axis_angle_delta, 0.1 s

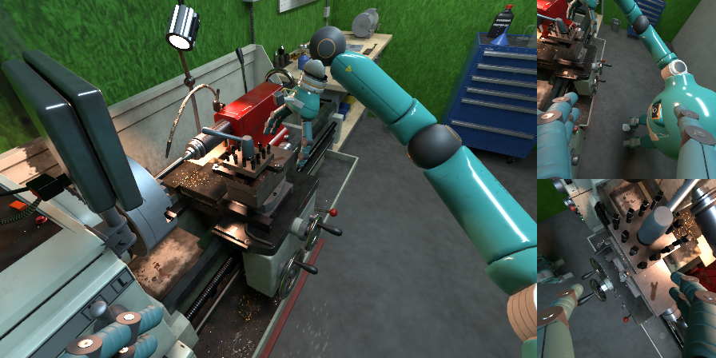R 588 -411 1163, 28 23 -93, 87 -48 14, 120, tips 0 -70 146, 12 68 147, -12 68 147. L 393 77 1325, -17 -75 -64, -98 4 21, 126, tips 0 75 145, 12 -74 147, -12 -74 147. Camera 340 88 1522, 39 -65 -65, -87 -49 -3

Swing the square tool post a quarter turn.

right position: -1.5 -0.6 -2.9; rotation: -0.26 -0.13 0.96 6.2; gripper: 12.0; thumb: 0.0 0.0 0.0; index: 0.0 -0.1 0.0; middle: 0.0 -0.1 0.0
left position: 0.0 0.0 0.0
